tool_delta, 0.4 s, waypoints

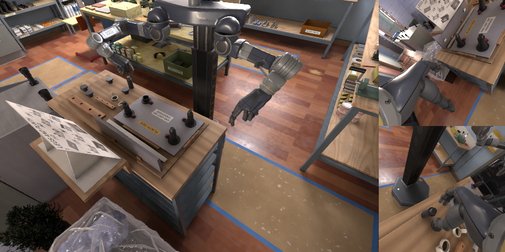R -419 620 1009, 0 100 0, 99 0 -11, 45, tips 15 17 124, 24 76 125, 6 76 125, -10 40 66, -21 39 59. L 202 537 518, 0 100 0, 92 0 40, 96, tips 15 12 123, 23 -106 124, 6 -106 125, -10 -40 66, -22 -39 60. Base. Camera 1605, -3 75 67, 100 4 0

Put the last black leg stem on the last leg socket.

R507500530500500499500t500500500i499500500m500500500r500500500l500500500 L500500499t500500500i500500500r500500500l501501500 B500500500
